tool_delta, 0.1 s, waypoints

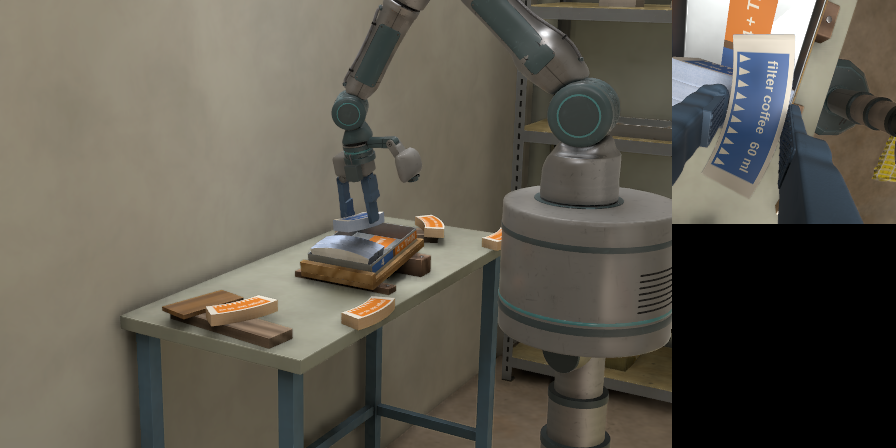R 82 540 2167, 20 97 12, 83 -11 -54, 51. Camera 704, 0 25 97, 100 -1 0

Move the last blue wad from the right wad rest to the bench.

R410529493505497497490
